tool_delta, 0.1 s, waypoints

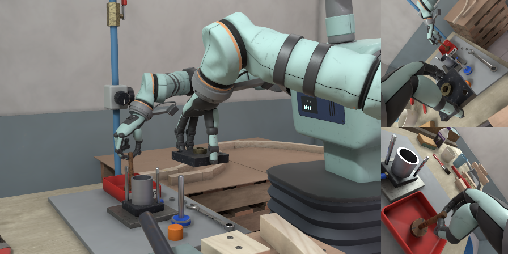R -158 242 1044, 0 100 0, -72 0 -70, 2, tips 14 26 91, 16 45 93, 5 38 53. L 15 151 701, 0 100 0, 56 0 -83, 67, tips 12 0 106, 20 -79 106, 5 -79 106. Base. Camera 346, 0 15 99, 100 0 0

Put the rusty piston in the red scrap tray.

R500500498500500500498t502514492i503487491m500500500 L500500500501500498485t500491501i500504501m500504500 B500500500
